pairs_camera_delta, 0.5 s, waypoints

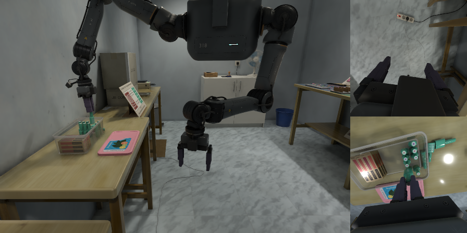R -434 -37 1013, 8 95 30, -1 -30 95, 14. L 73 182 751, 2 96 29, -95 -8 30, 94. Base. Camera 408, -1 -96 -29

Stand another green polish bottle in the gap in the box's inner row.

R: position x=+0 y=+57 z=+17 rotation rx=-0.1 ry=-0.1 rz=+0.2 grip=-1 | L: position x=+0 y=+0 z=+0 | base forward=+0 left=+0 turn_left=+0.0
